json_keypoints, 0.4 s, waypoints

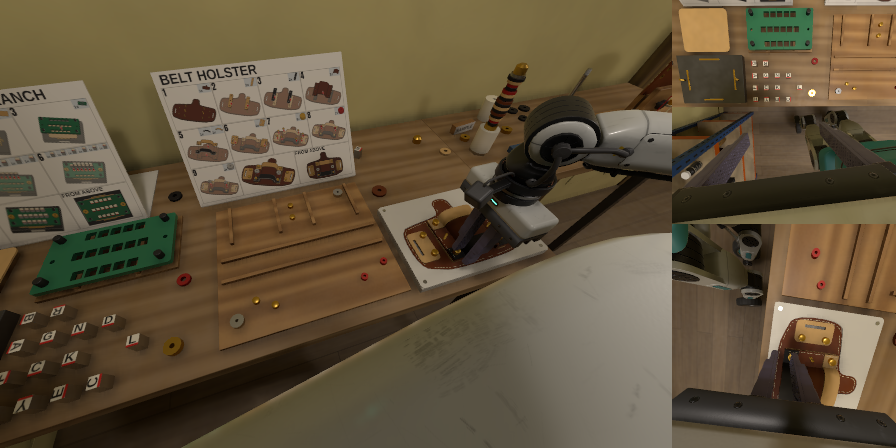R 264 -373 55, 1 0 -100, 99 -14 1, 23. L 300 309 314, 0 0 -100, 0 -100 0, 128. Base. Head -25 52. Camera 138 -33 473, 56 -26 -79, -43 -90 0
{"right": {"points": [263.7, -372.4, 175.2, 243.3, -369.8, 55.0, 285.7, -375.7, 55.3]}, "left": {"points": [300.3, 308.8, 433.8, 300.5, 234.8, 313.8, 300.2, 382.8, 313.8]}, "base": [0.0, 0.0, 0.000], "head": [-0.443, 0.906]}

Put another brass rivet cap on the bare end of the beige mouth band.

{"right": {"points": [318.0, -319.4, 203.2, 296.8, -316.6, 83.2, 339.2, -322.4, 83.2]}, "left": {"points": [299.8, 309.5, 434.3, 300.1, 235.4, 314.4, 299.8, 383.4, 314.3]}, "head": [-0.441, 0.904]}
